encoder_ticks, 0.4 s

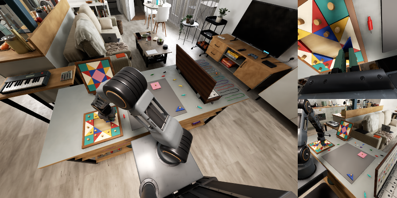R joints -42 34 109 0 37 55, 387 293 85, 1 0 -100, -23 -97 0, 12. Torso joints 518. Base. Camera 9 142 736, 55 -20 -81, -34 -94 0
1571,2439,3283,2044,2467,2678,12,518,0,0,2048

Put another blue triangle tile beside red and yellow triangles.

1492,2514,3217,2048,2457,2828,0,518,0,0,2048
